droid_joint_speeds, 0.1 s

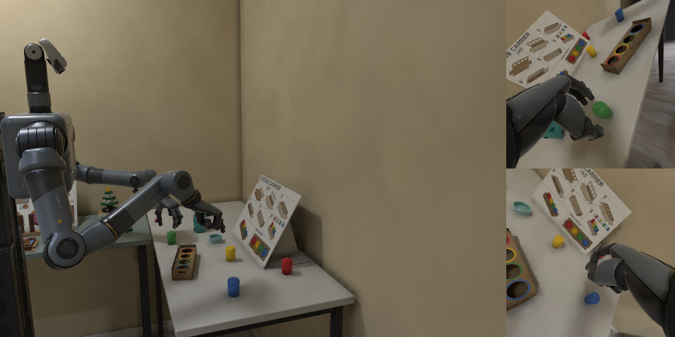R joints 3 26 -15 123 19 -80 15, 524 -212 177, 0 0 -100, 98 22 0, 0, tips 35 78 95, 30 110 120, 6 40 65, -13 38 59. L joints -6 54 -23 122 47 -51 -4, 459 229 87, 0 0 -100, -76 65 0, 56, tips 17 -11 124, 27 -83 124, 6 -83 125, -13 -40 67. Torso joints 735. Base. Camera 233 -1392 622, 35 92 -18, 93 -36 -1

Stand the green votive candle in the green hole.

[0.00, 0.00, -0.01, 0.02, -0.02, -0.01, 0.01, 1.00, 0.000, 0.000, 0.000, 0.000, 0.000, 0.000, 0.000, 0.000, 0.000, 0.000, 0.000, 0.000, 0.11, -0.22, -0.23, -0.28, -0.21, 0.12, -0.02, 0.41, 0.000, 0.000, 0.000, 0.000, 0.000, 0.000, 0.000, 0.000, 0.000, 0.000, 0.000, 0.000, 0.000, 0.000, 0.000, 0.00]
